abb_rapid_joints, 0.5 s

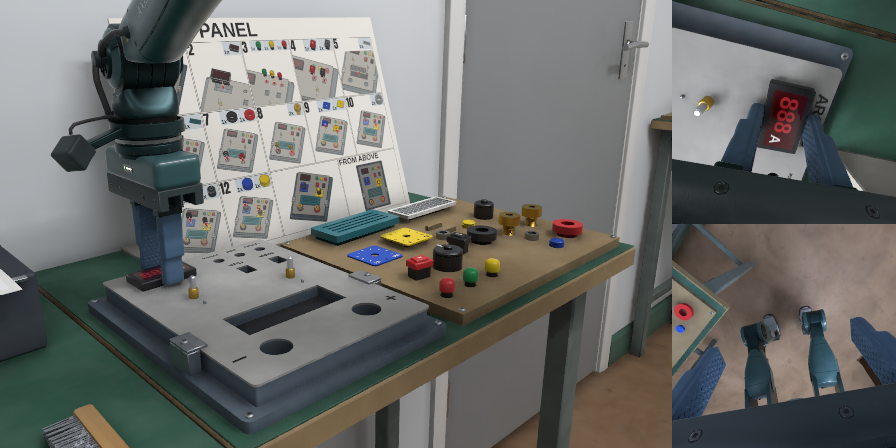R joints 113 26 -91 99 -68 95 -105, 412 -63 269, 0 0 -100, 0 -100 0, 110. L joints 14 98 -44 73 108 -65 -81, 296 672 33, 0 0 -100, 83 56 0, 35. Torso joints 365. Base. Camera -338 581 269, 94 -14 -30, -15 -99 -1
T_ROB_R: MoveAbsJ [113.2,25.6,-91.1,99.4,-67.8,95.4,-105.4], vmax, fine, tool0;
T_ROB_R: g_MoveTo 110.0;
T_ROB_L: MoveAbsJ [14.4,98.4,-44.1,73.0,107.7,-64.9,-80.9], vmax, fine, tool0;
T_ROB_L: g_MoveTo 34.8;
Set_torso [365.4];
Set_base [0.0,0.0,0.0];

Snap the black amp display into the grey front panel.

T_ROB_R: MoveAbsJ [113.3,25.8,-91.0,99.5,-67.8,95.4,-105.4], vmax, fine, tool0;
T_ROB_L: MoveAbsJ [14.6,98.9,-44.0,73.4,107.9,-65.1,-81.2], vmax, fine, tool0;
T_ROB_L: g_MoveTo 44.8;
Set_base [-0.1,-0.1,0.0];
